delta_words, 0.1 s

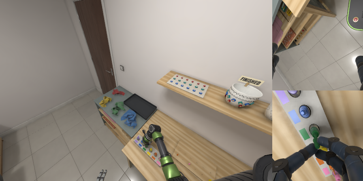R 106 933 328, 9 100 5, 88 -10 47, 0, tips 0 -9 145, 12 8 147, -12 2 144. L -217 833 42, 3 88 48, -4 48 -88, 126, tips 0 75 145, 12 -74 147, -12 -74 147. Base. Camera 1845, 0 65 76, 100 0 0

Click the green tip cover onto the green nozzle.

R right 1 down 4 away 1 tipaway 1 tipright 1t500508496i500489495m500497499 L right 0 B500500500
